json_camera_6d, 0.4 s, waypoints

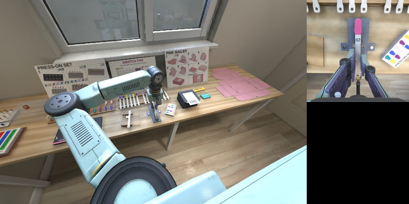R 8 38 665, 0 67 74, 96 -20 18, 10. Base. Camera 588, 0 -67 -74
{"arm": {"position": [0.008, 0.038, 0.665], "rotation": [-0.269, -0.712, 0.649, 0.963, -0.199, 0.180], "gripper": 0.010}, "base": [0.000, 0.000, 0.000]}

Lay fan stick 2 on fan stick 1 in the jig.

{"arm": {"position": [0.008, 0.056, 0.684], "rotation": [-0.268, -0.714, 0.647, 0.963, -0.199, 0.179], "gripper": 0.006}, "base": [0.000, 0.000, 0.000]}
